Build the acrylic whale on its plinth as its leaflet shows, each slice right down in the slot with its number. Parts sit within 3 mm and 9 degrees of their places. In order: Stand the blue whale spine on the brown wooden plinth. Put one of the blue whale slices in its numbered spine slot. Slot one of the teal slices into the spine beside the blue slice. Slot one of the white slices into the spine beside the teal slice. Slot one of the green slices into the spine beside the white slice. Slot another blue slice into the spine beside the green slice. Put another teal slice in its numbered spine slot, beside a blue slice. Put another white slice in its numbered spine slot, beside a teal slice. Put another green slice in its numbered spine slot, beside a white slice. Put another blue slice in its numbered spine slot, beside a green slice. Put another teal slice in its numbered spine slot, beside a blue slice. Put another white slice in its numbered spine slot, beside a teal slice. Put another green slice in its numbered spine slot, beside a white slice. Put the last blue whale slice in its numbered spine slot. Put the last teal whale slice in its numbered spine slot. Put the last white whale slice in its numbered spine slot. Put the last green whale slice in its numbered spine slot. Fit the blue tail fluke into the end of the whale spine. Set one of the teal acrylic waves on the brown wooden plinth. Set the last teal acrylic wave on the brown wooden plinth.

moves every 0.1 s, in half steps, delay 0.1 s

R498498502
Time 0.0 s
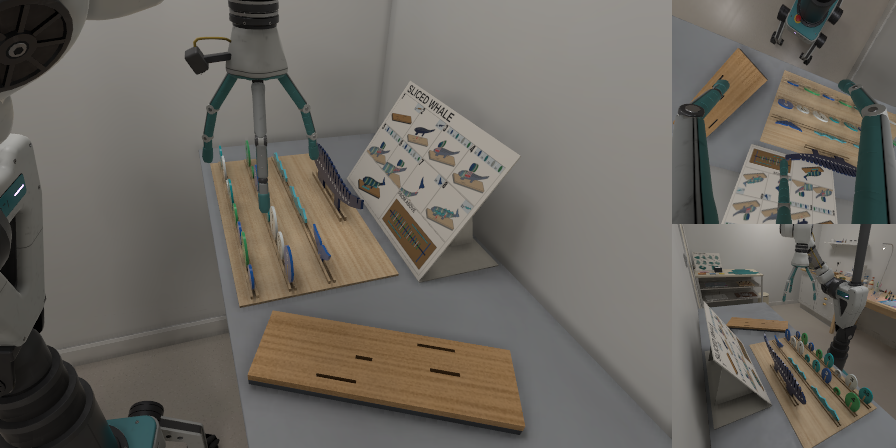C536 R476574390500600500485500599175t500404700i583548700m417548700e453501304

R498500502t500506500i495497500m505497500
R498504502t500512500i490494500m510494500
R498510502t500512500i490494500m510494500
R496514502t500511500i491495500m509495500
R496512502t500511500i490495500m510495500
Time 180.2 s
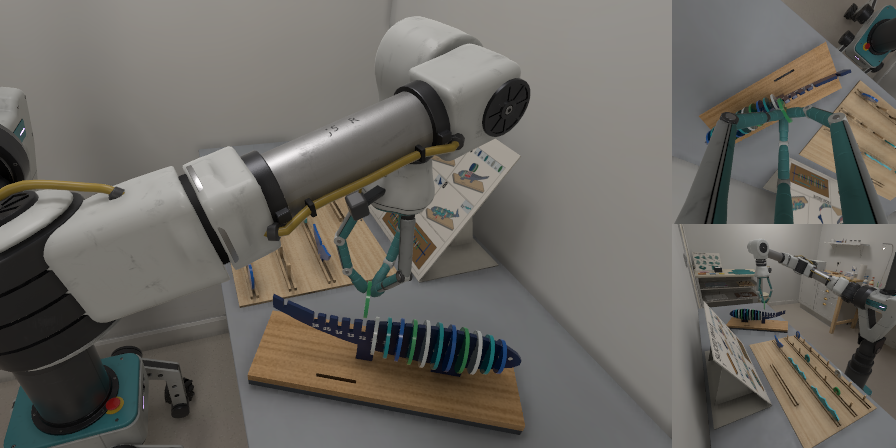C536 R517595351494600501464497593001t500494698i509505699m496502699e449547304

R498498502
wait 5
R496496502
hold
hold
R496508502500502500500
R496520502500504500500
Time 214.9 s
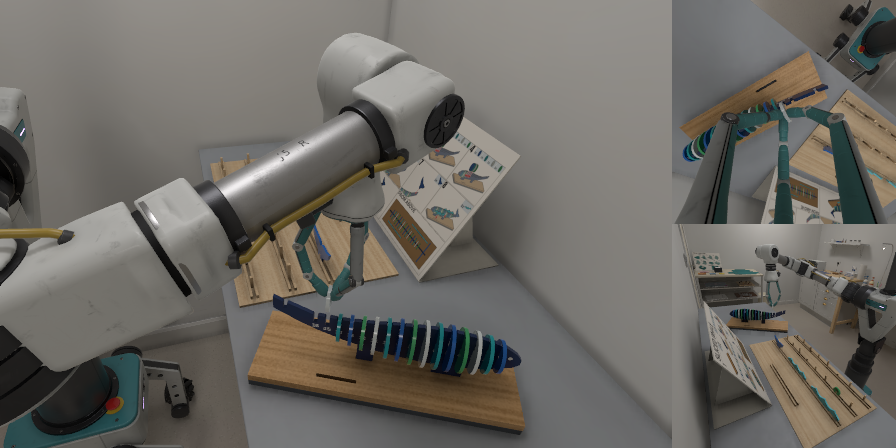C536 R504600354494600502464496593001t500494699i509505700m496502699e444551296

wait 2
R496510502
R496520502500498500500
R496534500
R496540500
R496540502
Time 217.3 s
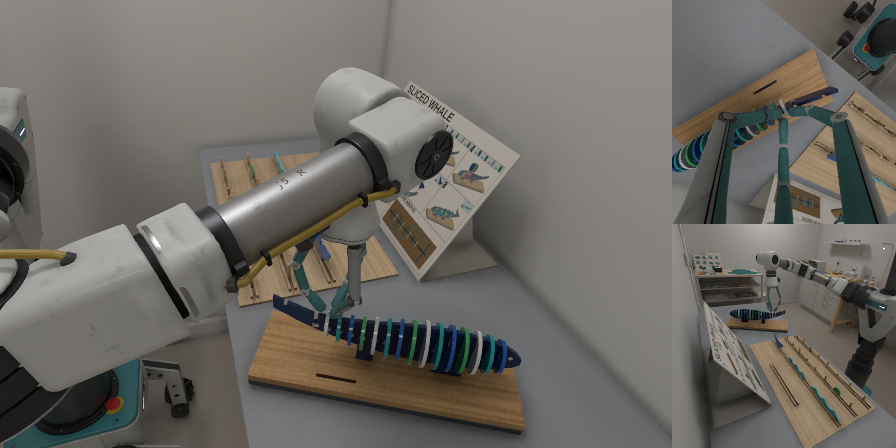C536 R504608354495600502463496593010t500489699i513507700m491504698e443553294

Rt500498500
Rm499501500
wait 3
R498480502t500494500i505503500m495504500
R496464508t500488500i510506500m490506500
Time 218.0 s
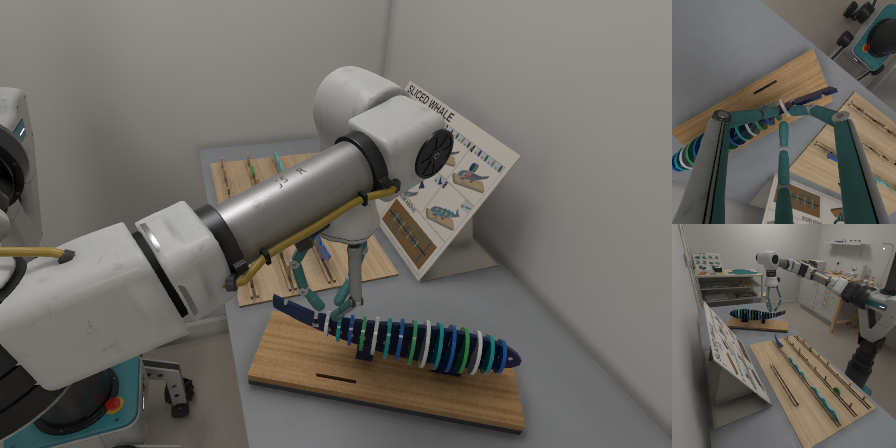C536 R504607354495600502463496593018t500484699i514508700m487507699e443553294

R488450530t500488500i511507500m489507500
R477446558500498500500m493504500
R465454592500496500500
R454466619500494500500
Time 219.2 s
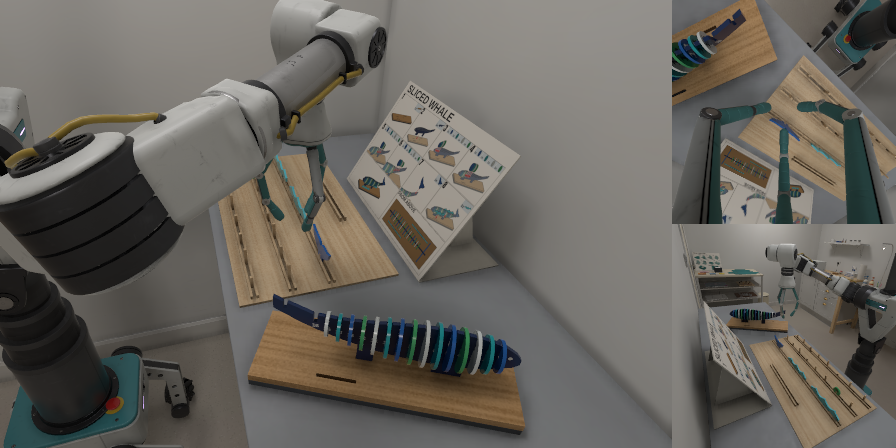C536 R487598401497600501451498587046t500471699i526515700m475515699e458540321

R442498653502484498500
R442498653502484498500
R442498653500484498500
R440498653500484498500
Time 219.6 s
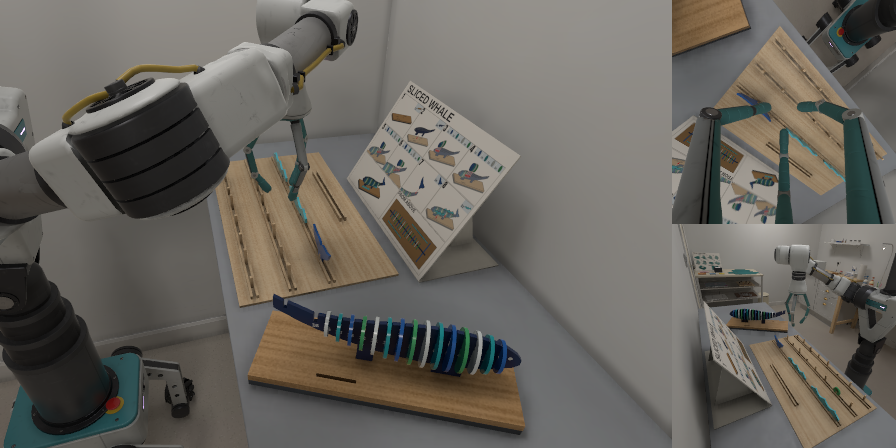C536 R479598424497600501444498583046t500471699i526515700m475515699e463535340

R442498653500484498500
R440498653502484498500
R442498651502484498500
R442498651502484498500
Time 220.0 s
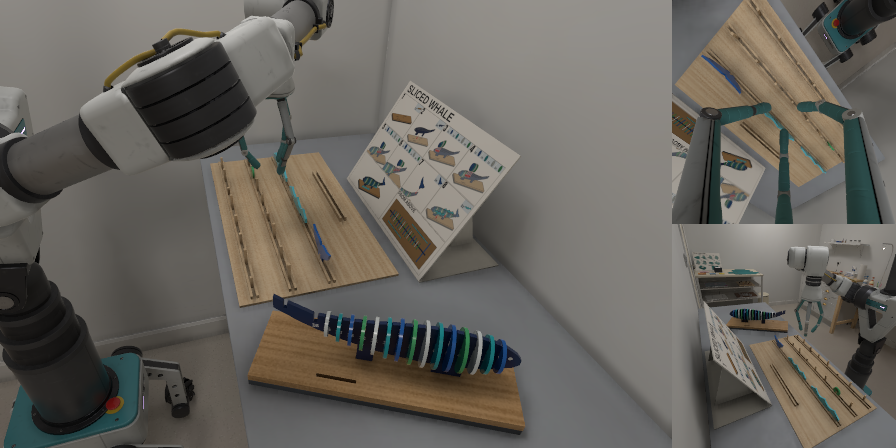C536 R471598447498600500437499578046t500471699i526515700m475515699e464533361

R442498651502484498500e482492644
R442498653500484498500
R442504651500484496500
R442512649500484496500
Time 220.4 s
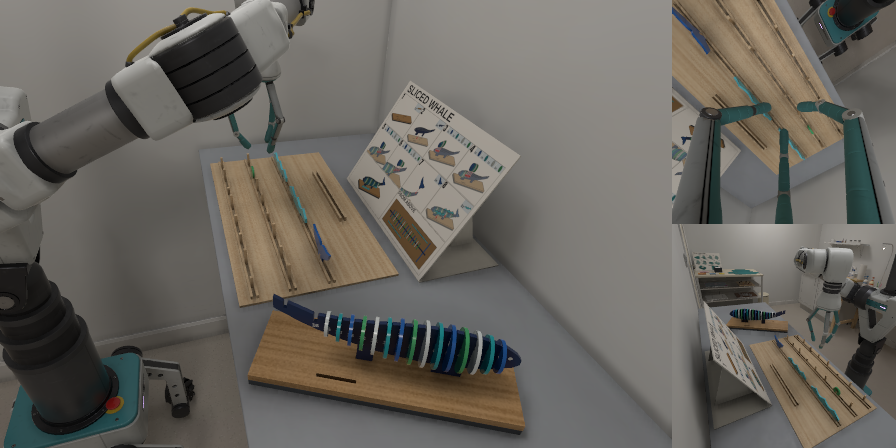C536 R463598469498600500431499572046t500471699i526515700m475515699e461531384

R446532639502488498500
R452554623502490498500
R463582595
R473600566
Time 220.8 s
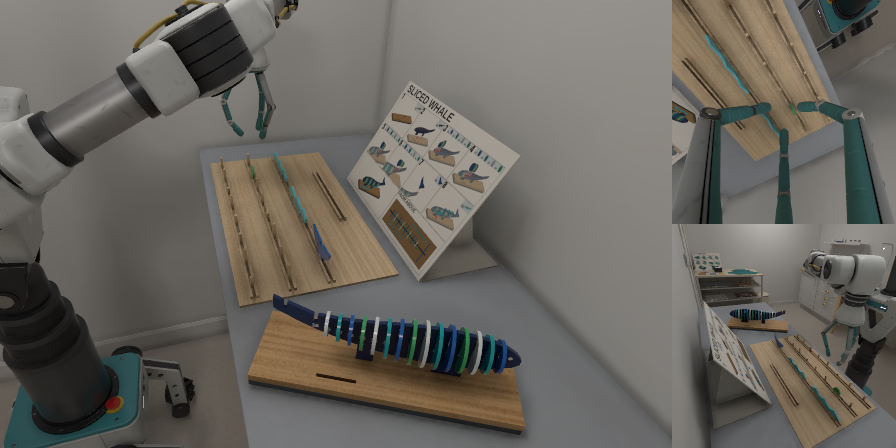C536 R455603490499600499426500568046t500471699i526515700m475515699e456536403

R483600538502498498500
R492588518
R494564506
R496540502
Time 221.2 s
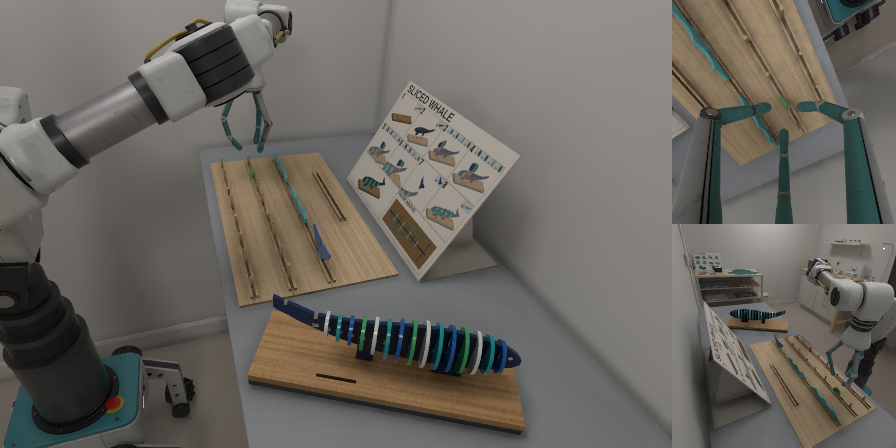C536 R453617497500600500425500567046t500471699i526515700m475515699e456542407

hold
R498508500
hold
R498500500
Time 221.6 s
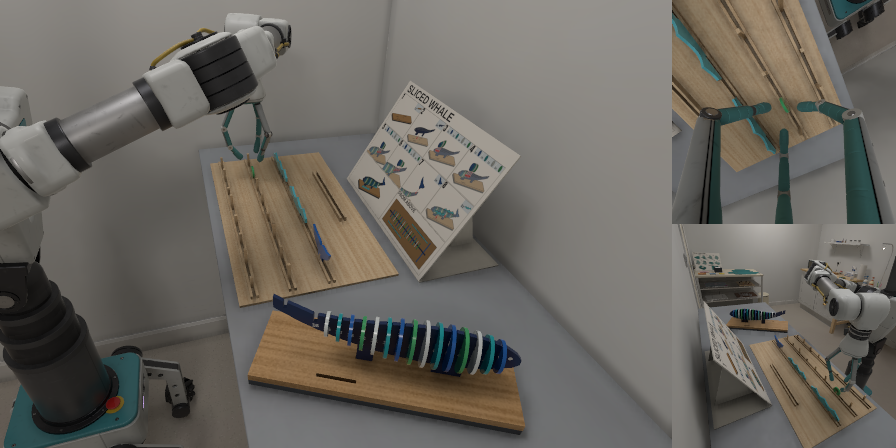C536 R453621497500600500425500567046t500471699i526515700m475515699e457544407

hold
hold
R498514500t500504500i495497500m504498500
R498528500
R498544500t500504500m504497500
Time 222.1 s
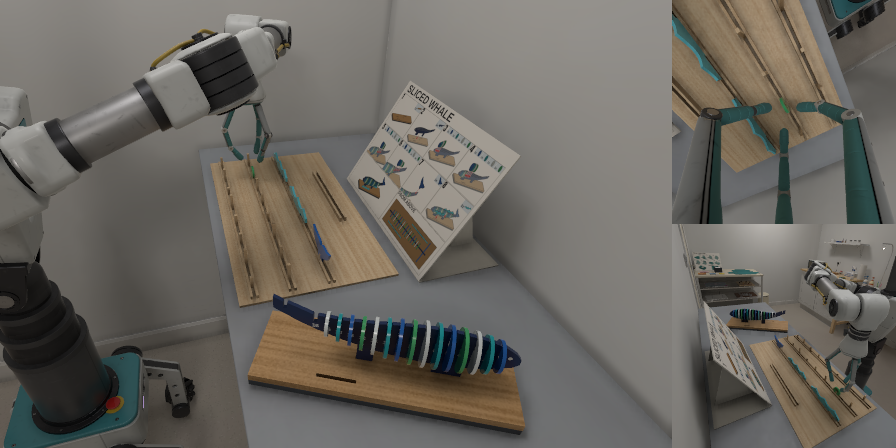C536 R453623497500600500425500567038t500474699i522513700m478513699e457544407

R498548500t500504500i495497500m504497500
R498540500t500504500m504498500
R498528500t500504500i496497500m504498500
R498516500t500504500i496497500m504498500
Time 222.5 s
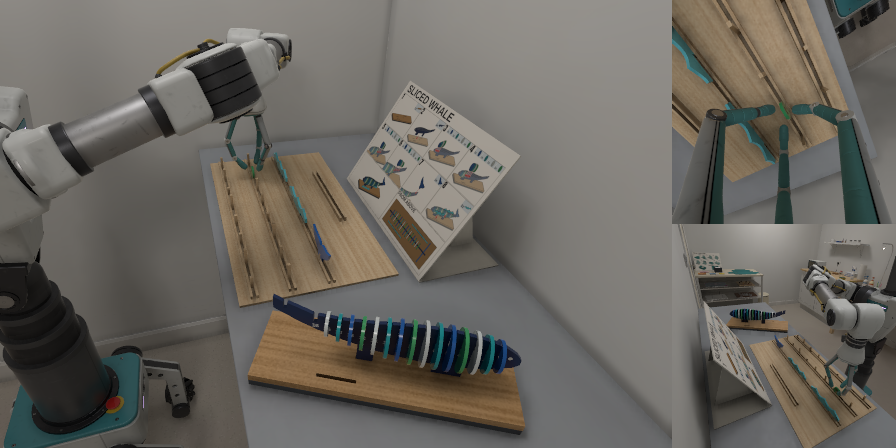C536 R453629496500600500425500567028t500479699i517510700m482510699e458548408

Rt500504500i495497500m504498500
Rt500504500i495498500m504498500
Rt500504500i495498500m504498500
Rt500504500i495498500m504498500
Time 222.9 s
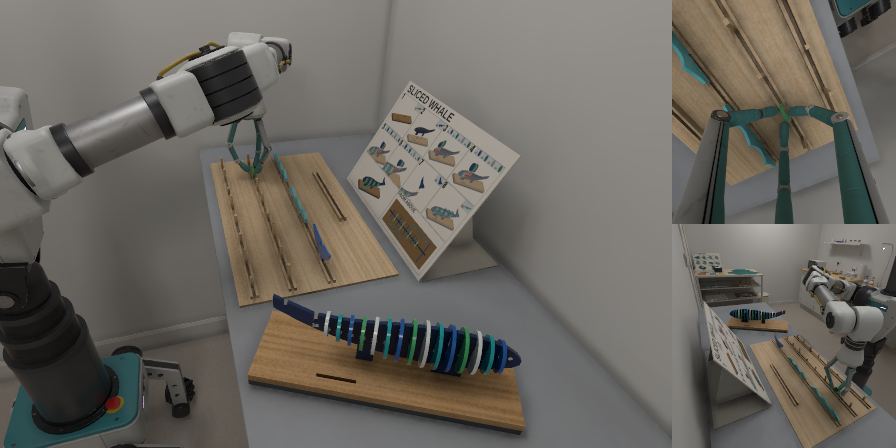C536 R453631496500600500425500567016t500484699i511507700m487508699e458548408

Rt500504500i496497500m504498500
Rt500504500i496497500m504497500
Rt500504500i500499499m504497500
Rt500504500i500500499m499500500
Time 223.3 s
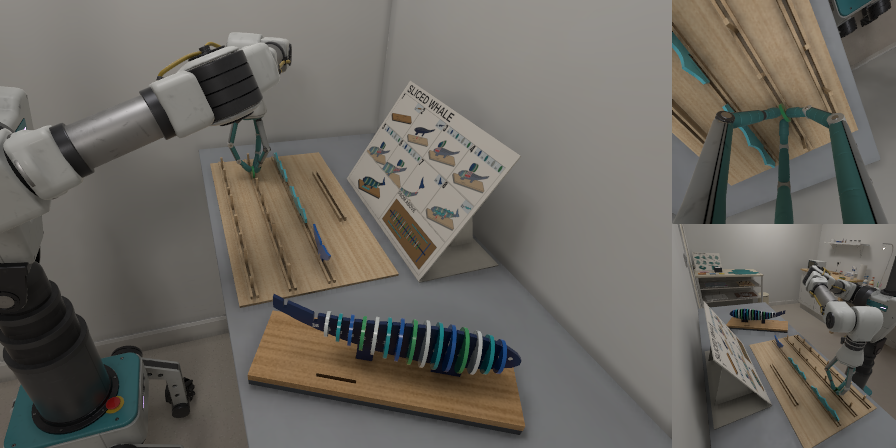C536 R453631496500600500425500567008t500489699i509505700m491505700e458548407

Rt500504500m499501500
Rt500501499i494497498m505498498
Rt500505497i487492495m512494495
R498494502t500510495i482489492m517490493
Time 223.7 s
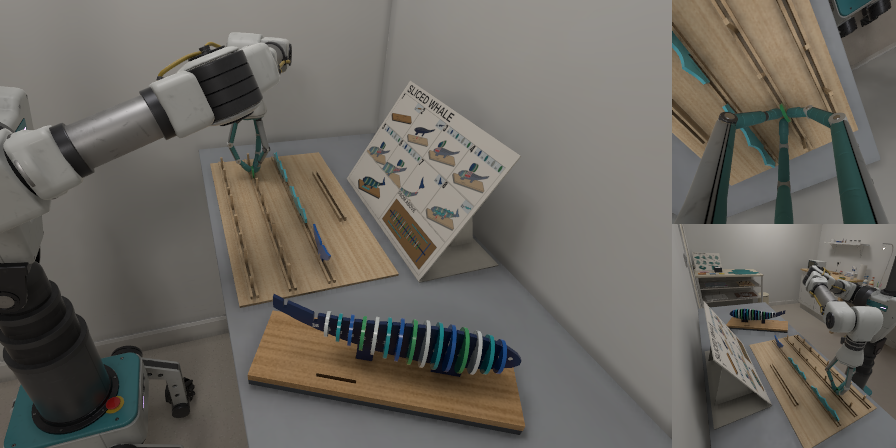C536 R453631496500600500425500567004t500491698i508505699m493503698e458548408

R498480502t500511496i482489492m514494494
R498460502i482489492m513496496
R498426500m512497496
R498396498i484489493
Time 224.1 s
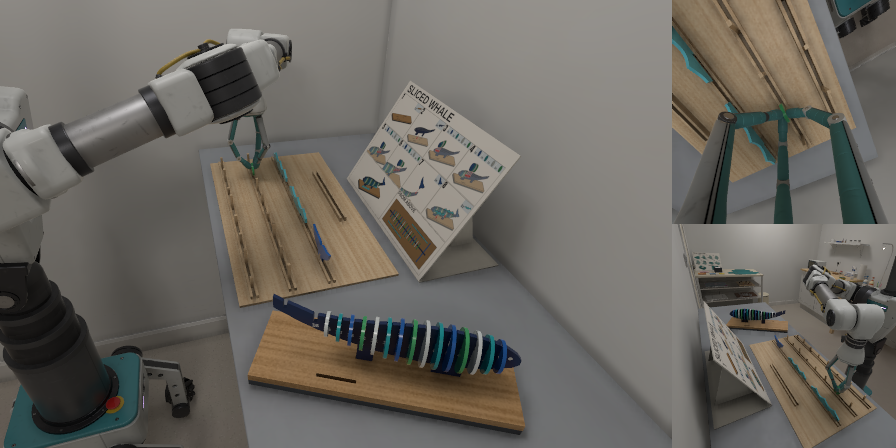C536 R453626496500600500425500567001t500493698i508505699m495501698e458546407

R500370492i484488493m513498495
R502360482
R509364462500502500500
R517376442500504500500
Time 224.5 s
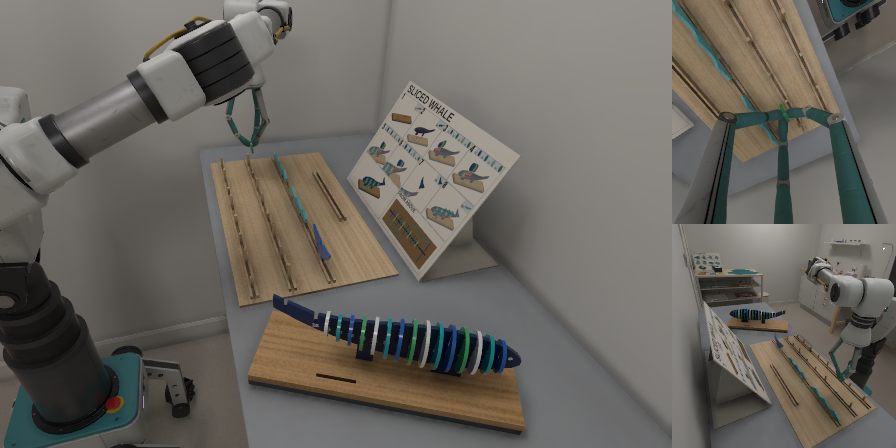C536 R454607494500600500426500567001t500493698i508505699m495501698e455537405

R525404416500506500500t500508497i484488492m514499495
R533430392500508500500
R540460375500510502500
R542478363500514502500
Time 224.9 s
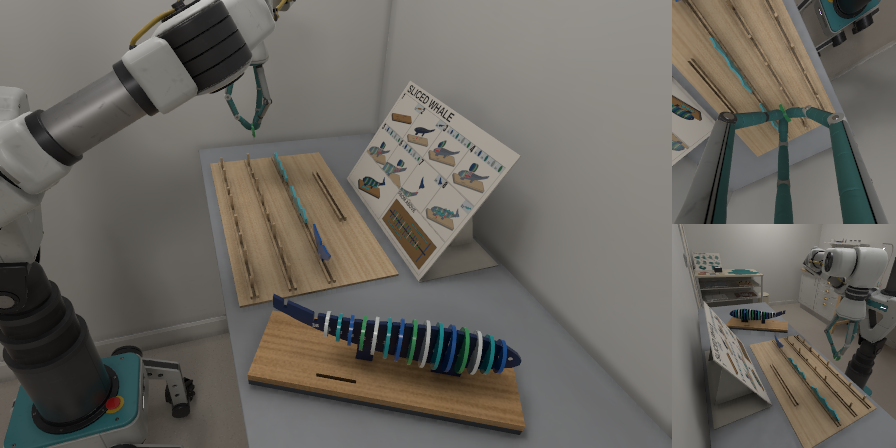C536 R459595480500600501428500569001t500493698i508505699m495501698e458531390

R544490357500516504500t500509497i483490493m513493495e532496360
R544496353498516504500
R544498353498516504500
R544498353498516502500m514495494
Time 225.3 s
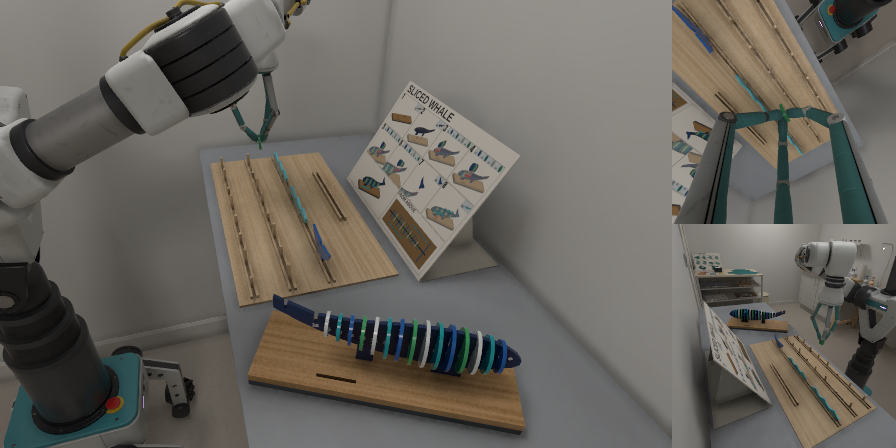C536 R466593458499600502434498575001t500493698i508505699m495500698e463530369

R546500355498518502500
R546498353498518502500
R546498355498518504500
R544498355498518504500
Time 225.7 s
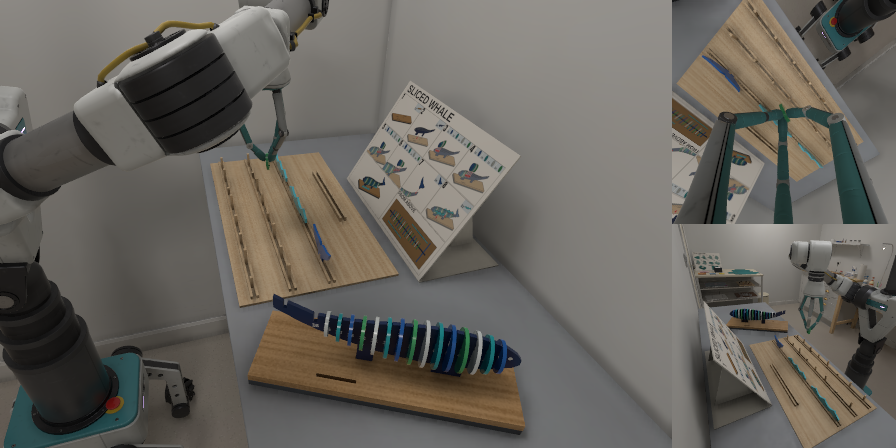C536 R473594436498600502441497581001t500493698i508505699m495500698e463532347

R544498355498518504500e478526370
R544498353498516502500e472526376
R544498353500516502500e466528380
R544500353498516502500
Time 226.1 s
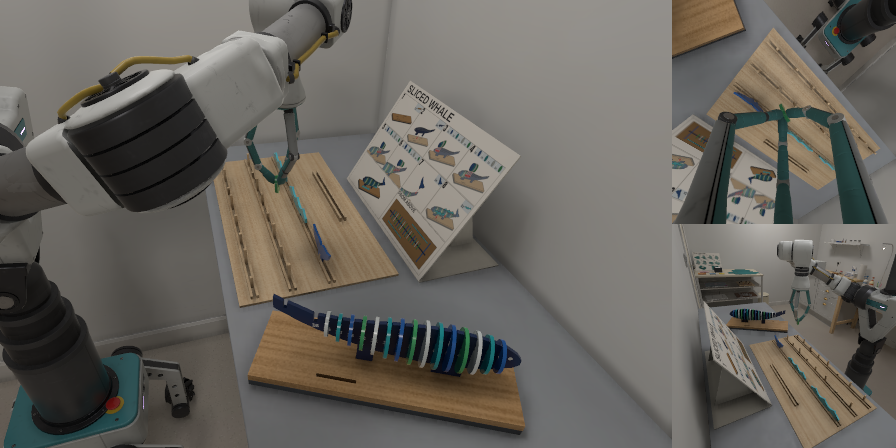C536 R480594414496600502448497586001t500493698i508505699m495500698e459536328

R546498355498518502500
R546498355498518502500
R544498355498518502500
R544498353498516502500i484489492m514496494
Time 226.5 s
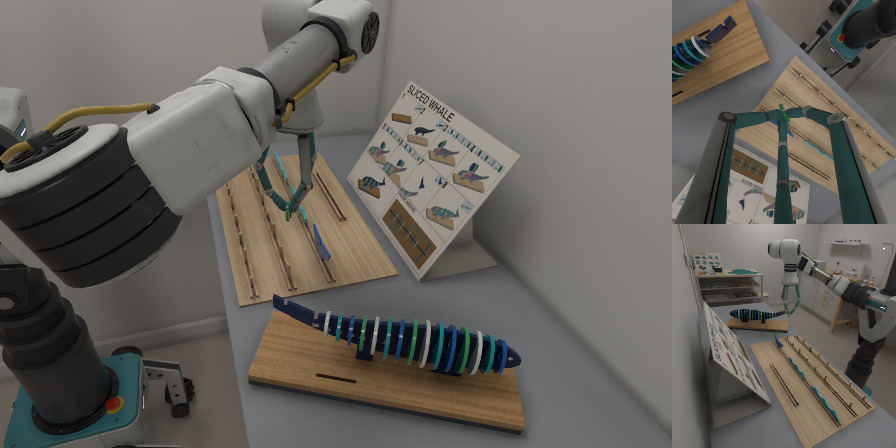C536 R487594392495600502457496590001t500493698i508505699m495500698e453542312

R544500355498514502500e455536419
R544502355498512502500e453532425
R542510363e455530433
R540518373
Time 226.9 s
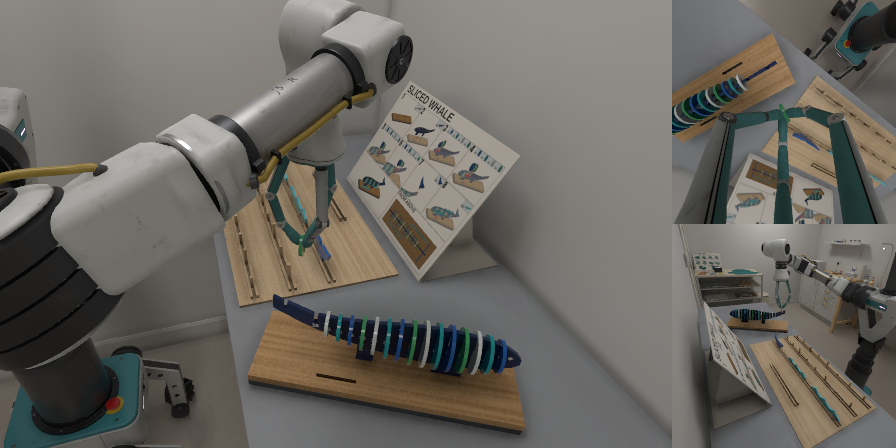C536 R495594370494600502463496593001t500493698i508504699m495501698e446546300

R529528398
R521534424
R511532456
R506524478
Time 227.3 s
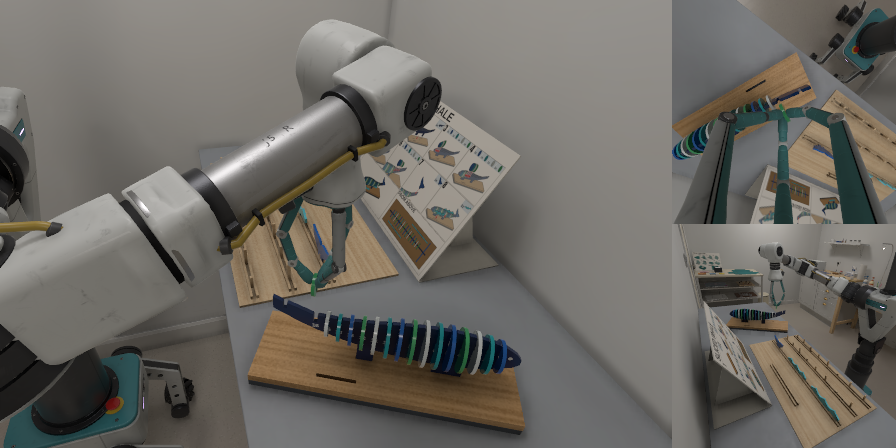C536 R499599356494600502463496593001t500493698i508504699m495501698e442551294

hold
R498504498
Ri485488493m515497494
hold
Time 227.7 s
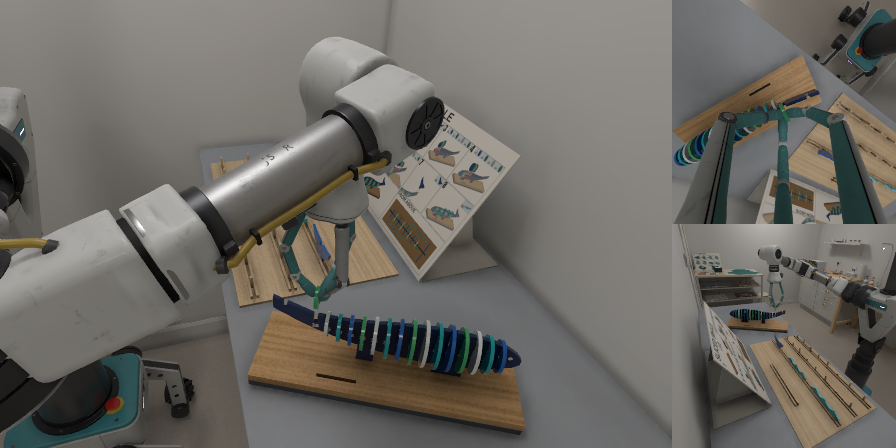C536 R499601355494600502464496593001t500493698i508504699m495501698e442552294

hold
R498498502
R498500502500502500500i482491492m513494494
R498512504500502502500
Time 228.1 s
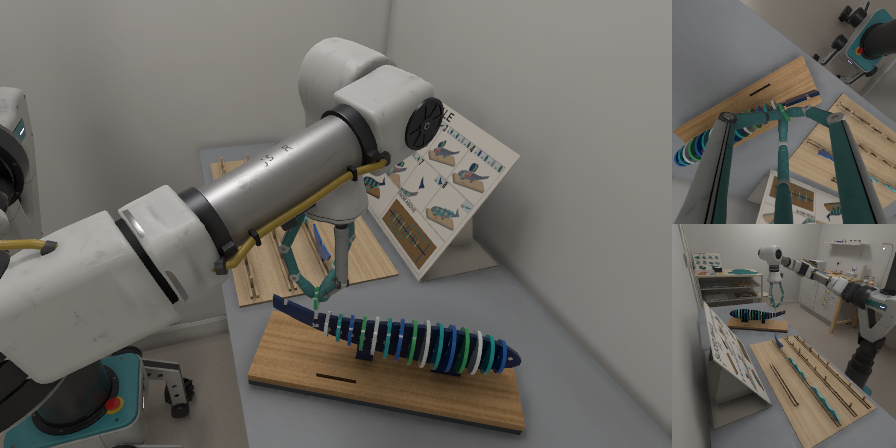C536 R499601355494600502464496593001t500493698i509504700m496501698e442552293

R498524504500504504500
R496536504
R496542502
R496536502i484490492m514495494
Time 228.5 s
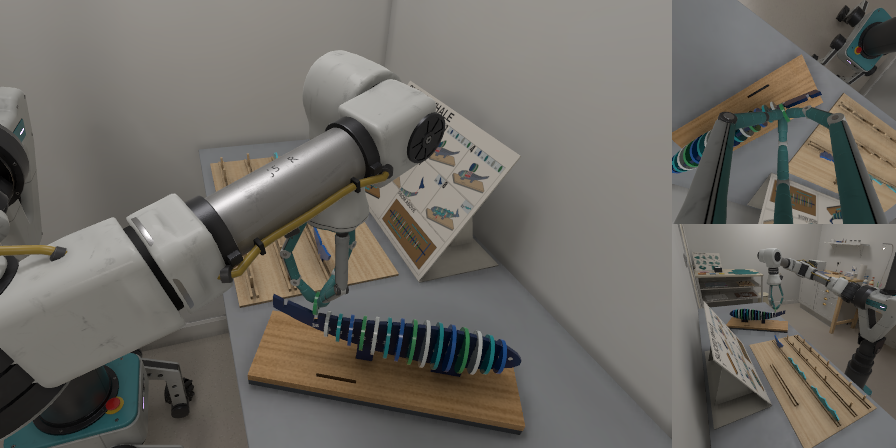C536 R499605355492600502465496594001t500493698i508505699m495500698e442553294

R498526502
hold
hold
Ri484490493
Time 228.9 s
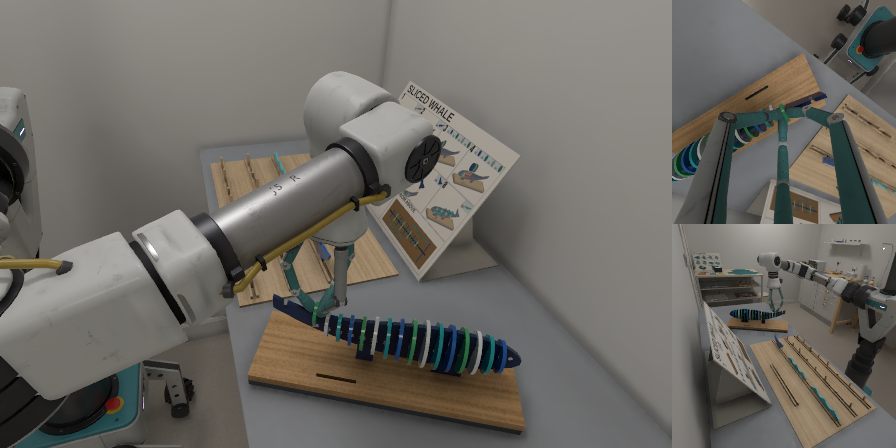C536 R499609355492600502465496594001t500493698i508505699m495500698e442555293

hold
hold
R496496502t500505498i492495496m507498497
R496494502t500501500i499500500m500500501
R496490502t500499500i501500500m499500500
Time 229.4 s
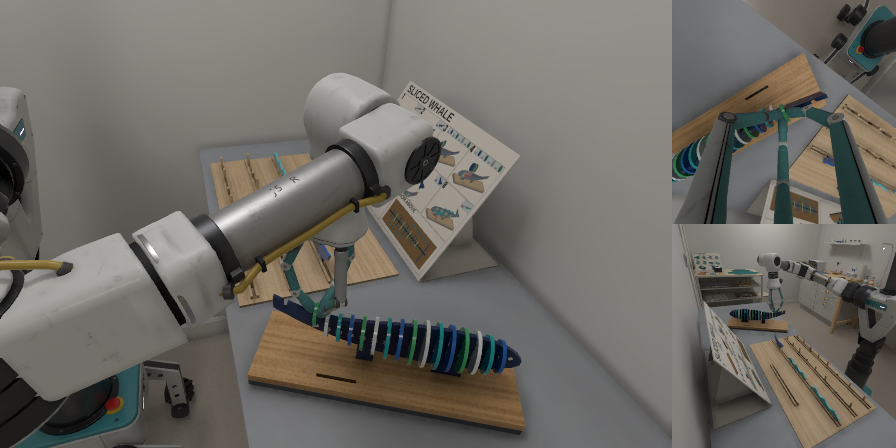C536 R499609355492600502465495594002t500493698i509505699m495501698e442555293

R496484502t500498500i501500500m499501500
R498482500t500498499i501500499m498501499
R498484500t500497500i502501500
Rt500497500i503502500m497502500
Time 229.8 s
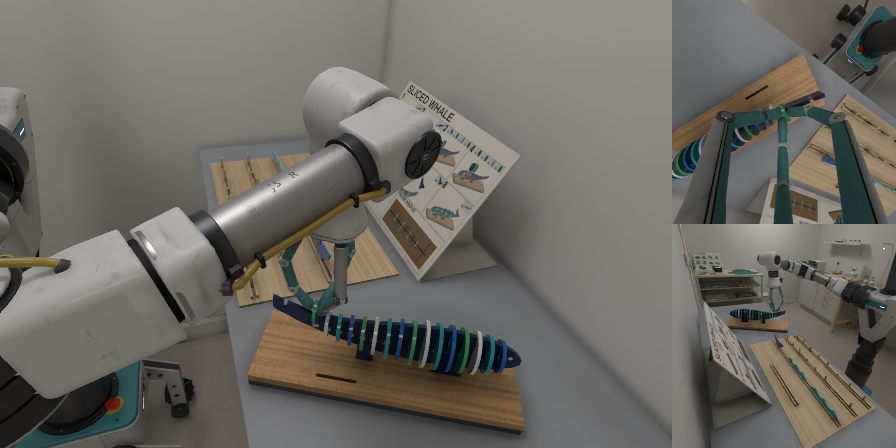C536 R499607355492600502465495594007t500490698i511506699m493502698e442554293

Rm496503501
R496496502t500498501m496504501
Rt500498501m497504501
Rt500498501m498503501
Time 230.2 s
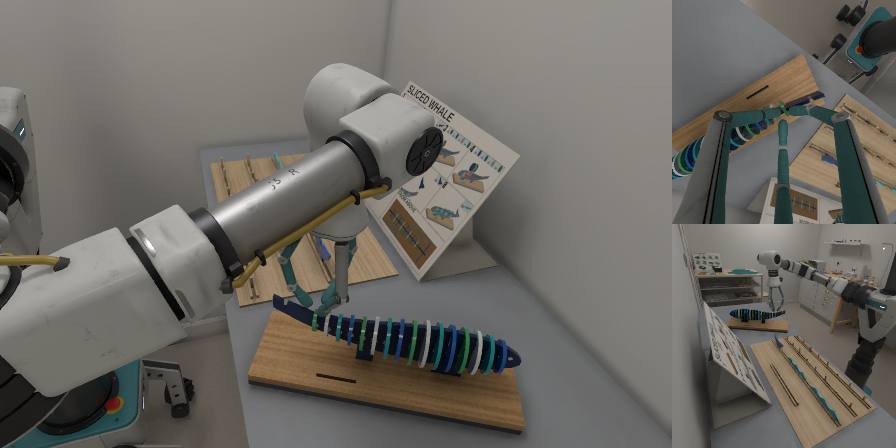C536 R499607355492600502465495594015t500487699i513508700m488506699e442554293

Rt500498501
R498494502t500496501i502501500m497502501
R498480504t500491500i507504500m492505500
R498466508t500486500i512507500m488507500
R496454530502496498500
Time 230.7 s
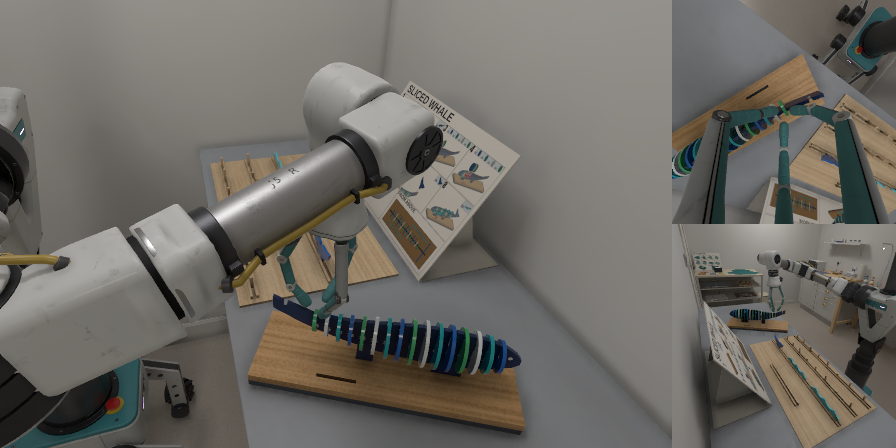C536 R499606355492600502465495594029t500479699i518510700m482510700e442554293

R495450558502492498500e522470532
R497456594500484496500t500499500m498501500
R496466624500478496500
R496480644500472494500
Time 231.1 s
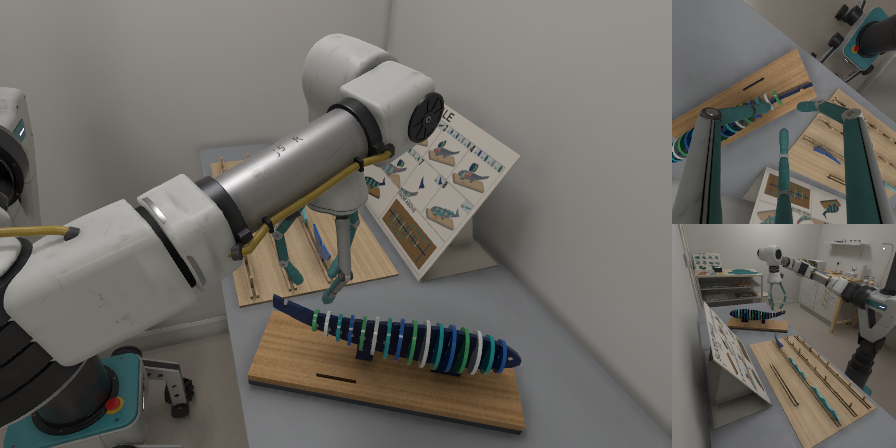C536 R499599363493600502461495592046t500470700i526515700m475515700e447548300

R494488656500468494500
R494494658500466494500e557468599
R494496660502464494500
R494504660502464494500
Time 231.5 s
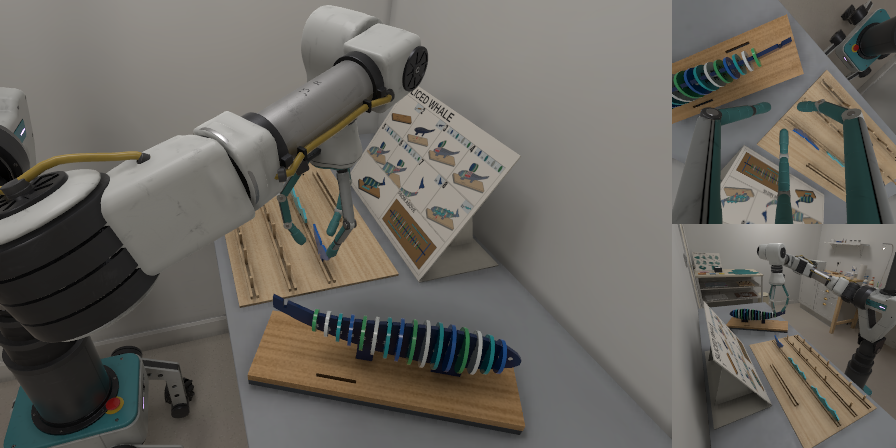C536 R499598383495600501448497586046t500470700i526515700m475515700e454544311

R494512656502466494500
R494532646500468494500
R494554630500470494500
R495578600500476496500
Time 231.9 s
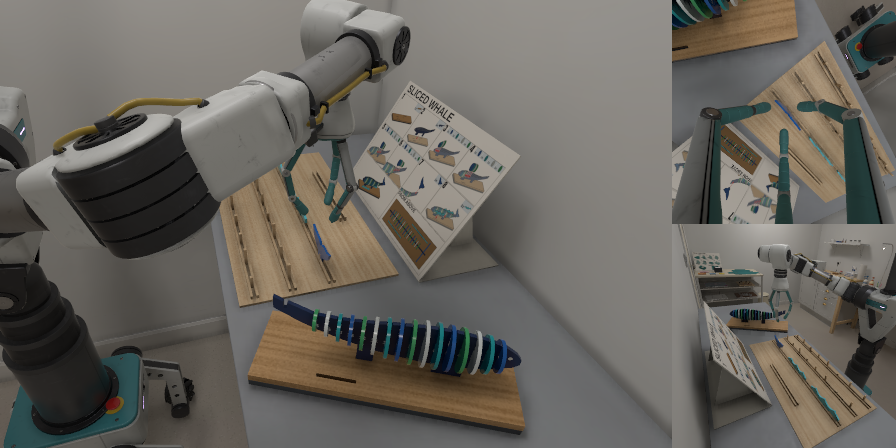C536 R499600409498600500432499574046t500470700i526515700m475515700e463541331

R495596568500482498500e525536542
R495596538502490498500e518534518
R496584518e512532504
R496560508e508528496
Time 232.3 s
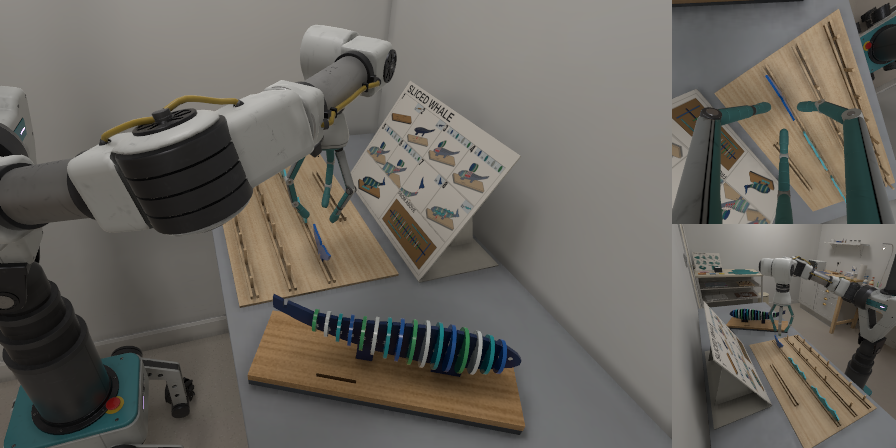C536 R499614420499600500426500567046t500470700i526515700m475515700e466546337

R498538502
R498520502
hold
hold
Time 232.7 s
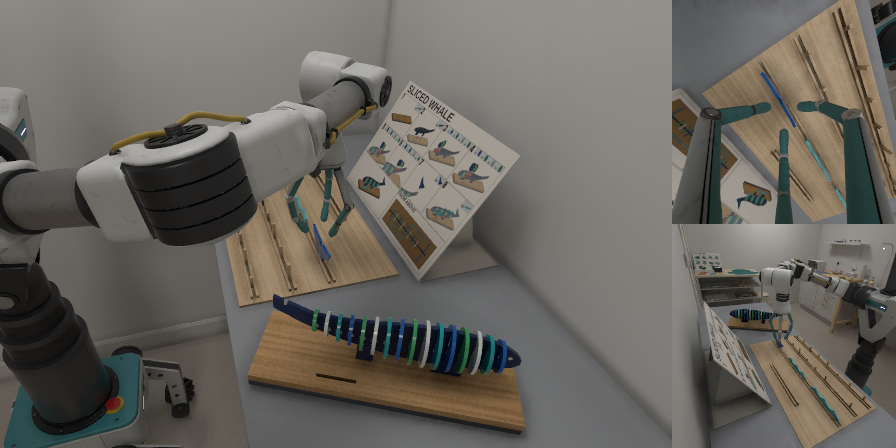C536 R499621420500600500425499567046t500470700i526515700m475515700e467548337

hold
R496510500t500503500i497498500m503498500
R496522500t500505500i495497500m505497500
R496534500t500505500
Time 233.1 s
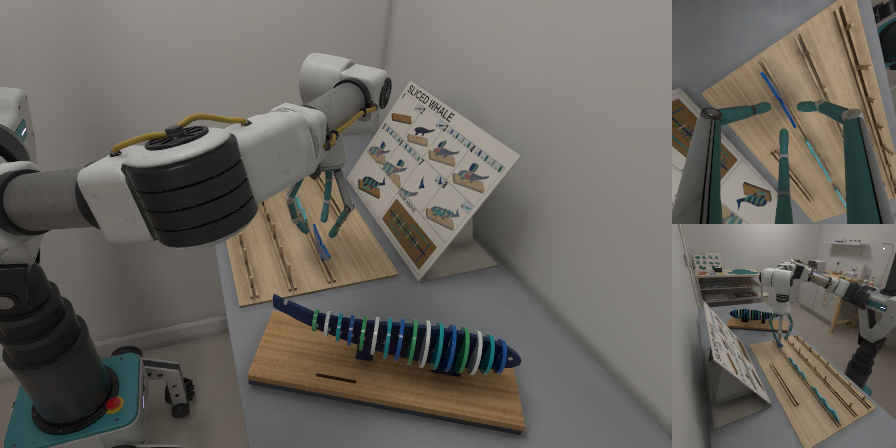C536 R499621420500600501425499567045t500471700i525514700m475514700e467548337

R498536500t500505500i495497500m505497500
R498530502t500505500i495497500m504497500
R498522502t500505500i495497500m504497500
Rt500505500i495497500m505498500
